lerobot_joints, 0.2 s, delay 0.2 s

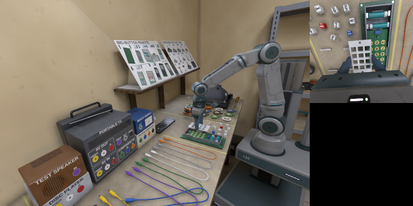R joints 86 7 41 116 -6 58 34, 320 -292 52, 0 0 -100, 97 24 0, 62. Torso joints 264. Base. Camera 981 121 479, -60 -73 -33, -75 66 -9
{"j1.pos": 86.2, "j2.pos": 7.2, "j3.pos": 40.9, "j4.pos": 116.4, "j5.pos": -5.7, "j6.pos": 58.4, "j7.pos": 33.8, "grip.pos": 56, "t1.pos": 263.8, "forward.pos": 0.0, "left.pos": 0.0, "turn_left.pos": 0.0}

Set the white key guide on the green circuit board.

{"j1.pos": 78.5, "j2.pos": 11.4, "j3.pos": 42.1, "j4.pos": 112.9, "j5.pos": -8.8, "j6.pos": 58.9, "j7.pos": 43.9, "grip.pos": 53, "t1.pos": 263.8, "forward.pos": 0.0, "left.pos": 0.0, "turn_left.pos": 0.0}
